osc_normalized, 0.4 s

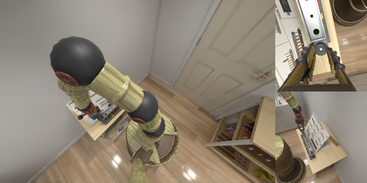R 403 181 936, -1 0 -100, -98 21 1, 29. Base. Camera 21 145 1753, 34 -38 -86, -75 -67 0

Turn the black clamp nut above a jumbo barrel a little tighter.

[0.001, -0.002, 0.000, 0.000, 0.000, 0.000, 0.38, 0.000, 0.000, 0.000]
